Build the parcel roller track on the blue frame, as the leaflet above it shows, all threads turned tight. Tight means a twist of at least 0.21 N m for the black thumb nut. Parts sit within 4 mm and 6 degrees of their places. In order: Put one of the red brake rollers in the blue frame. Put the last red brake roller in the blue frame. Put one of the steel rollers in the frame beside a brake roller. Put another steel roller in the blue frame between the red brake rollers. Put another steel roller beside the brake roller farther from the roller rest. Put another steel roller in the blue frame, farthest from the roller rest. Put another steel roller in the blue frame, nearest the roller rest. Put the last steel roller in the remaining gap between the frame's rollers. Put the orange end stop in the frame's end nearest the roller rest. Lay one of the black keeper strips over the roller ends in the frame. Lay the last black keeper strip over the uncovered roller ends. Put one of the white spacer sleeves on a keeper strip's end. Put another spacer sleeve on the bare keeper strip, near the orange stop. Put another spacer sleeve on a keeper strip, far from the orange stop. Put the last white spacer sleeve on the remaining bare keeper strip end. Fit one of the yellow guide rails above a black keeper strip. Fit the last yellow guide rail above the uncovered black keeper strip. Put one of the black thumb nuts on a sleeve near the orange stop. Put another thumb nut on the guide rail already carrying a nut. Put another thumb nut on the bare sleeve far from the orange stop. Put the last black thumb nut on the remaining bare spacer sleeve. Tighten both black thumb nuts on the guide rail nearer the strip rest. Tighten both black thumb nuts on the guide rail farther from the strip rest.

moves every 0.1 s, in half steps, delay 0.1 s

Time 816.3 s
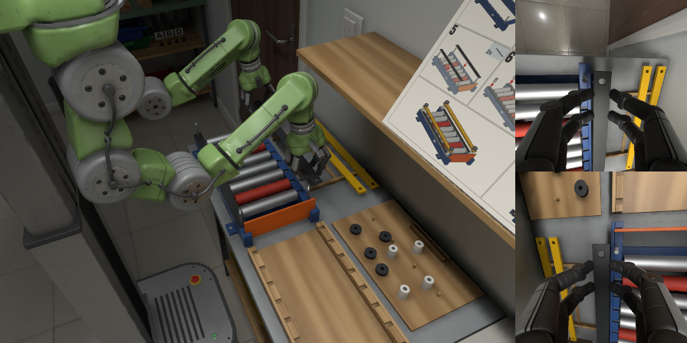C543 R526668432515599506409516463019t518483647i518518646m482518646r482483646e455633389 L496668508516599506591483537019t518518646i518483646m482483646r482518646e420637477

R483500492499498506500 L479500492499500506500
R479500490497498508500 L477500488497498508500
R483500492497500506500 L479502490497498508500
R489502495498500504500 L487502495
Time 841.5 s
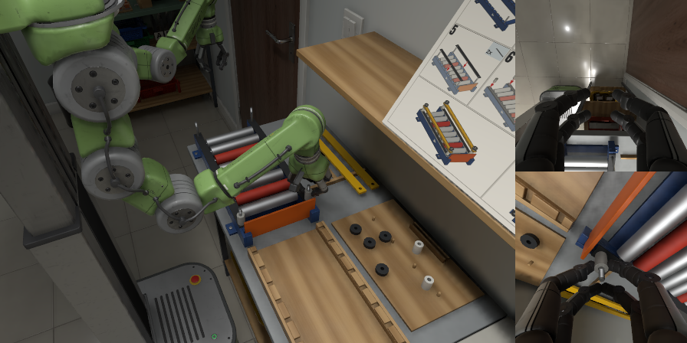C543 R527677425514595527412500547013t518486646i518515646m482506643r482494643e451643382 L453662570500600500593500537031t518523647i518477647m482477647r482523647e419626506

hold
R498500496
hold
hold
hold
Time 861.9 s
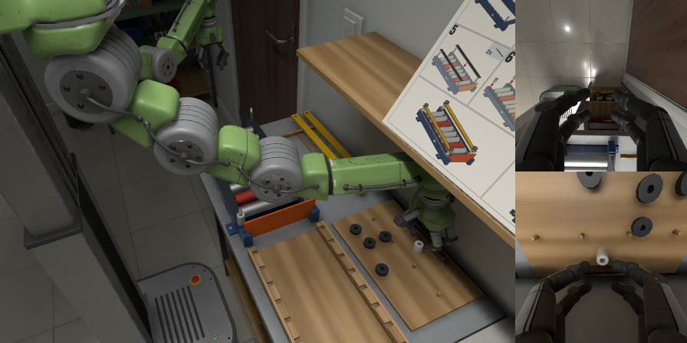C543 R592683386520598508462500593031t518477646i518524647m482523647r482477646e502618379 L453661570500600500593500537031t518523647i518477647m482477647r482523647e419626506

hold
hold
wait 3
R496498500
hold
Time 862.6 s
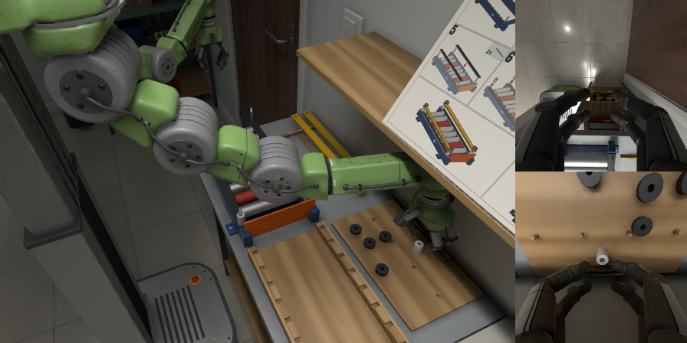C543 R592683387521598508462500593031t518477646i518524647m482523647r482477646e501618379 L453661570500600500593500537031t518523647i518477647m482477647r482523647e419626506

R496498500
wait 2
R498502500
R496508500
R498516500
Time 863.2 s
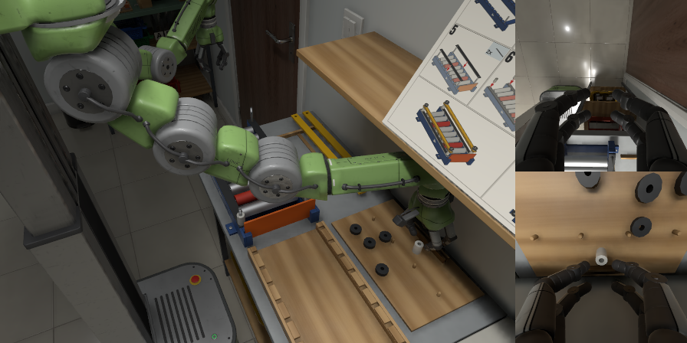C543 R592683387521598508462500593031t518477646i518524647m482523647r482477646e501618379 L453661570500600500593500537031t518523647i518477647m482477647r482523647e419626506

R500524502
R500522502502500498500
R500516502
R498510500
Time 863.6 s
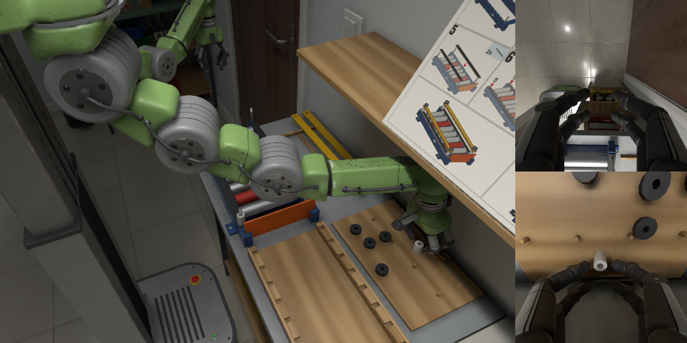C543 R592688387521597509462500593031t518477646i518524647m482523647r482477646e502618379 L453661570500600500593500537031t518523647i518477647m482477647r482523647e419626506

R500500498500500500500
R498498498
hold
Rt501503500i500497500m500497500r500502500
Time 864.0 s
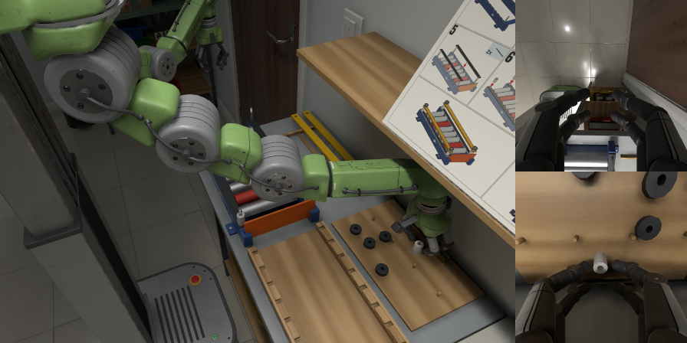C543 R592689387521597509462500593031t518477646i518524647m482523647r482477646e502618379 L453661570500600500593500537031t518523647i518477647m482477647r482523647e419626506

Rt501508500i500491500m500492500r500508500
Rt500507500i500494500m500494500r500506500
R498496498t500504499i500493498m500493498r500506498
Rt500502500i500497500m500498500r500501500
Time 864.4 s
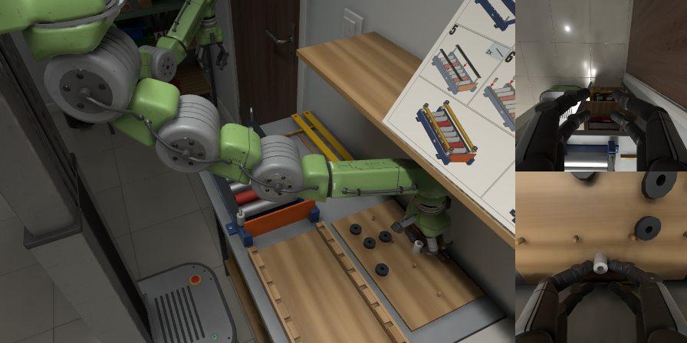C543 R592689388521597509462500593018t518483647i518518647m482517647r482483646e502618379 L453661570500600500593500537031t518523647i518477647m482477647r482523647e419626506

Rt500500501i500499500m500496501r500503501
Rm500497501
Rt500500499r500504500
Rt500505498i500494498m500496498r500504498
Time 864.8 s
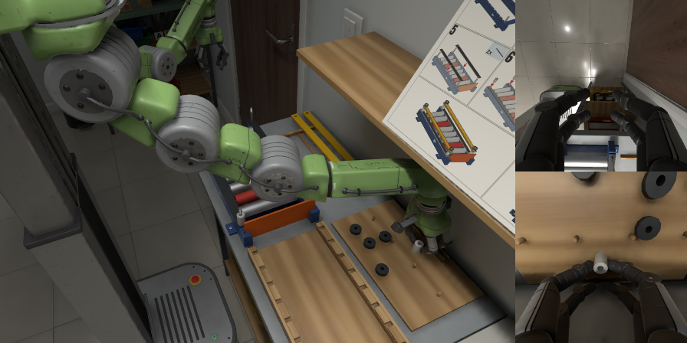C543 R592689387521597509462500593018t518483647i518517647m482513647r482486647e502618379 L453661570500600500593500537031t518523647i518477647m482477647r482523647e419626506

Rt500510497i500487496m500490496r500509496
Rt500513495i500482492m500485493r500514493
Ri500483493r500511495
Rt500512495i500482493r500509496
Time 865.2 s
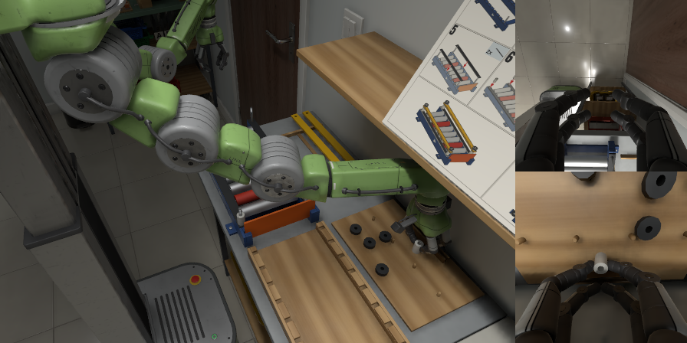C543 R592689387521597509462500593014t518485646i518515646m482505643r482493643e502618379 L453661570500600500593500537031t518523647i518477647m482477647r482523647e419626506

hold
hold
R496490500
R493480507
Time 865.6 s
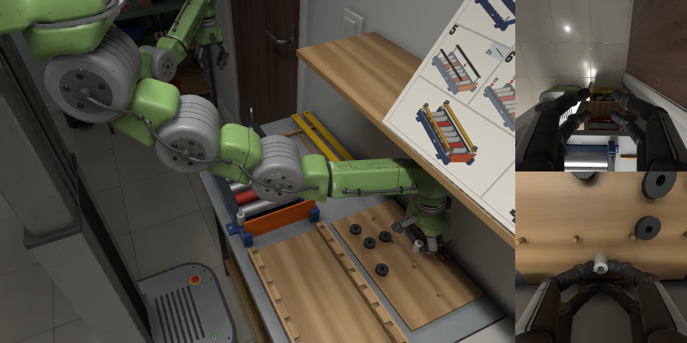C543 R592689387521597509462500593014t518485646i518515646m482505643r482493643e502618379 L453661570500600500593500537031t518523647i518477647m482477647r482523647e419626506

R474476525
R456474544500500498500
R440478564502500498500
R431482575502500498500
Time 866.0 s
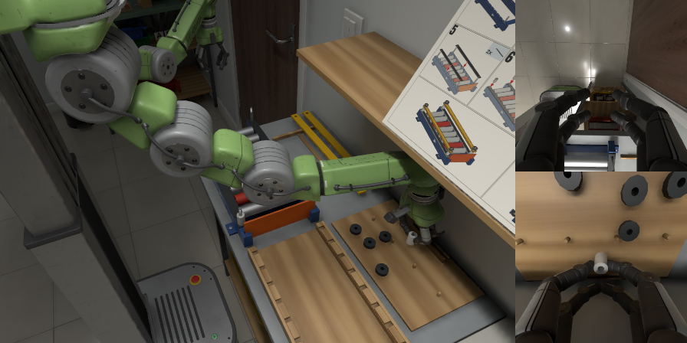C543 R586683395522597509462500593014t518485646i518515646m482505643r482493643e493626383 L453661570500600500593500537031t518523647i518477647m482477647r482523647e419626506

R427486579502500498500
R427488579502500498500
R429490577504500498500
R429492577504500498500
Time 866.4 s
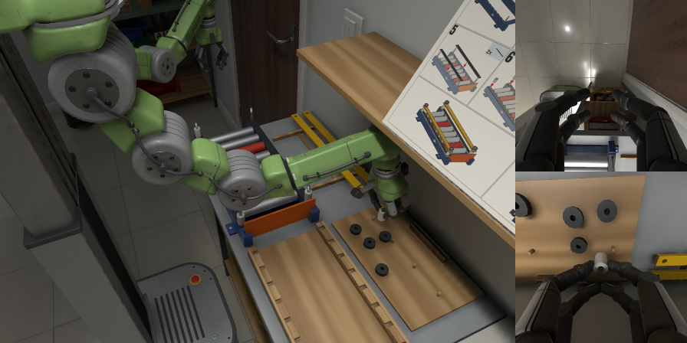C543 R570680412525596510463500593014t518485646i518515646m482505643r482493643e479634388 L453662570500600500593500537031t518523647i518477647m482477647r482523647e419626506

R429492579502500498500
R429494579502500498500
R431492577502500496500
R431494577
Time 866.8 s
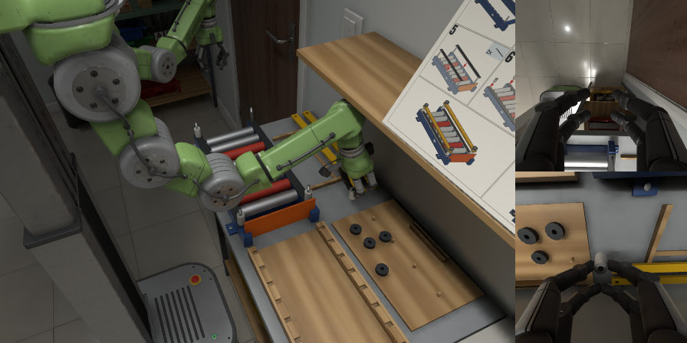C543 R555679429527596511463500593014t518485646i518515646m482505643r482493643e468638392 L453662570500600500593500537031t518523647i518477647m482477647r482523647e419626506

R433492579502498500500
R435488578504498500500
R435488578502500500500
R435486578
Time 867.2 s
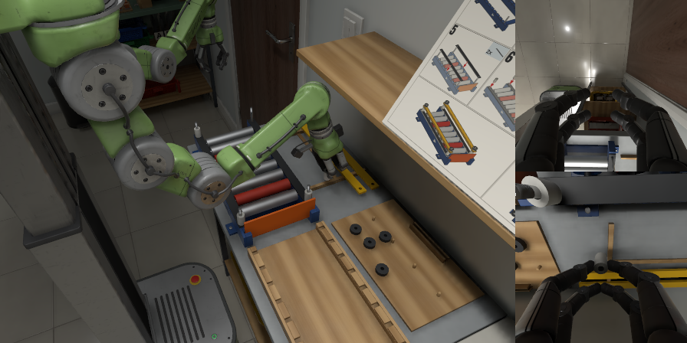C543 R540677447529595512462500593014t518485646i518515646m482505643r482493643e462639397 L453662570500600500593500537031t518523647i518477647m482477647r482523647e419626506

R437482580
R439480580
R439480580
R439478580500500502500
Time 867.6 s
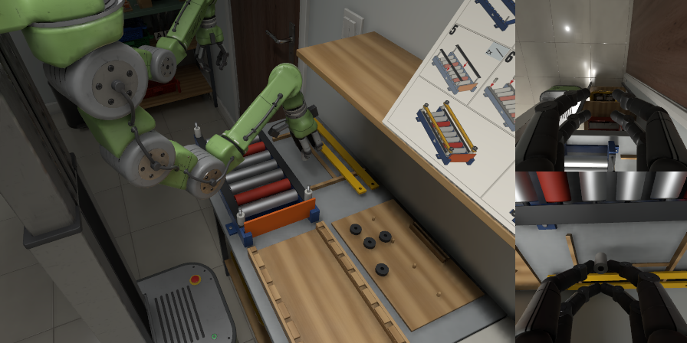C543 R527673465529595511463500593014t518485646i518515646m482505643r482493643e460637404 L453662570500600500593500537031t518523647i518477647m482477647r482523647e419626506

R441474582500500504500
R441474582500498504500
R441472582500498504500
R444472584498500504500
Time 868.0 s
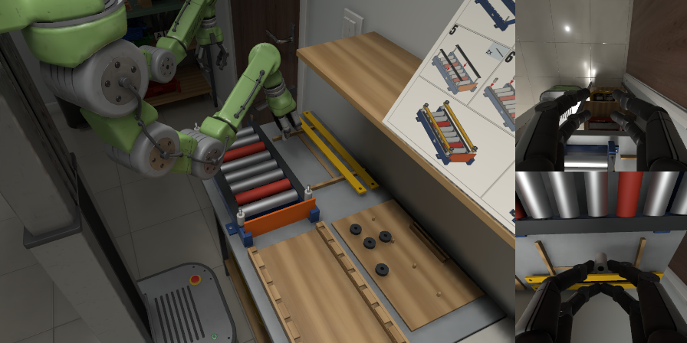C543 R514668484527596511462500593014t518485646i518515646m482505643r482493643e459632416 L453662570500600500593500537031t518523647i518477647m482477647r482523647e419626506

R442470584499500506500
R444468584
R444468584500500504500
R445470579499500506500
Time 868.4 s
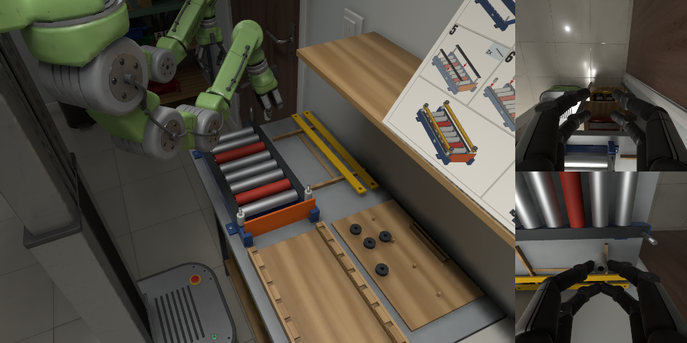C543 R501662503524597509463500593014t518485646i518515646m482505643r482493643e458622431 L453662570500600500593500537031t518523647i518477647m482477647r482523647e419626506

R456476564
R472486545
R488498523502500502500
R499506506
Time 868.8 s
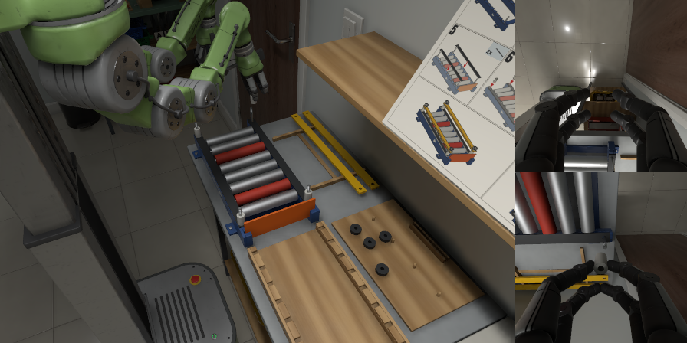C543 R493658516522597508463501593014t518485646i518515646m482505643r482493643e456615439 L453662570500600500593500537031t518523647i518477647m482477647r482523647e419626506

R504508498
R504506496
hold
hold
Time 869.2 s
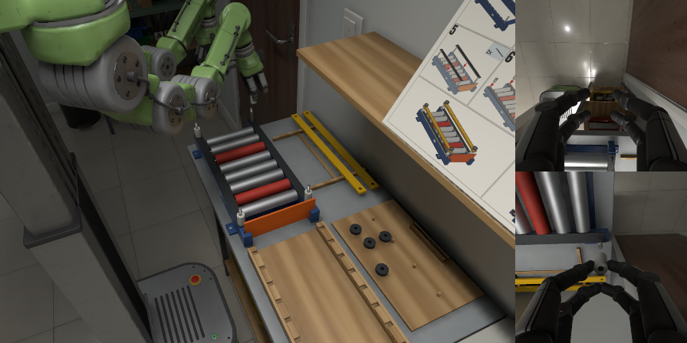C543 R494660517521597509463500593014t518485646i518515646m482505643r482493643e457615439 L453662570500600500593500537031t518523647i518477647m482477647r482523647e419626506

R498498498
hold
hold
hold
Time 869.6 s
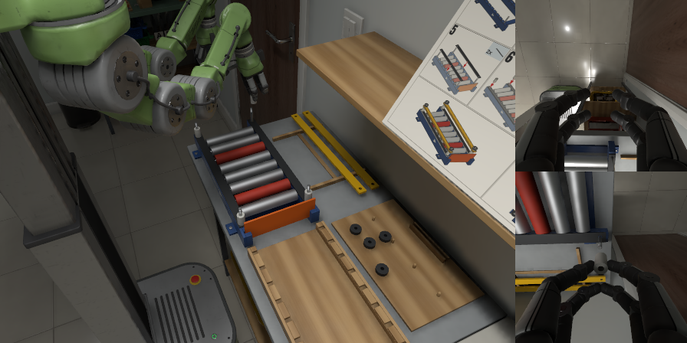C543 R494660517521597509463500593014t518485646i518515646m482505643r482493643e457615439 L453662570500600500593500537031t518523647i518477647m482477647r482523647e419626506

hold
R500498496
R502498496
hold
R500498496
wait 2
R495500494
